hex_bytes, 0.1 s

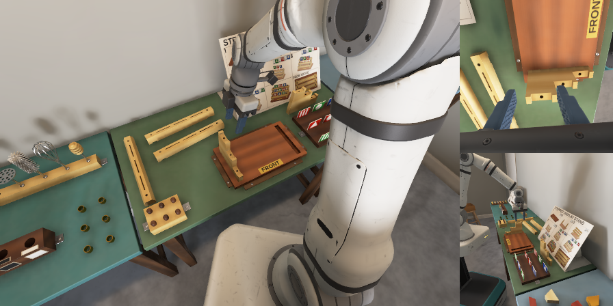R 13 512 451, -15 99 -7, 46 0 -89, 54. Camera 673, 0 83 55, 100 0 0

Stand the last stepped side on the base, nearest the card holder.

9287CC7B87F782080890D
